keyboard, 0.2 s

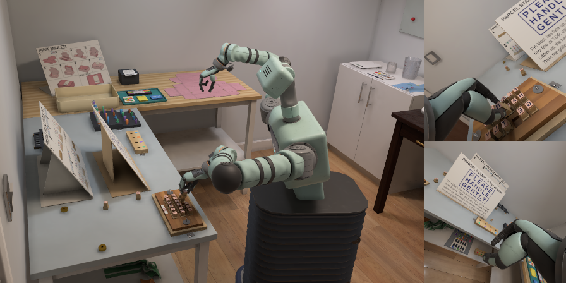R 8 666 1888, 0 100 0, -100 0 -5, 10, tips 13 23 104, 13 55 105, 5 36 62. L -54 883 1363, -27 96 9, 89 22 39, 3, tips 13 -29 104, 13 -51 105, 6 -38 56. Base. Camera 970, 2 44 90, 100 -5 0

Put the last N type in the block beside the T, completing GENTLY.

L> d2 f2 w3 x3
